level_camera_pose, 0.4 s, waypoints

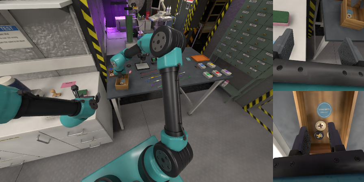R -141 521 633, -5 96 27, 99 1 15, 38. L -294 455 361, -8 39 92, 100 0 9, 94. Camera 604, 0 75 66, 100 0 0
R465630408495596527599501515038 L427614340492539592600500509094

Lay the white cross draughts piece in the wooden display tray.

R465645409495596527599501514038
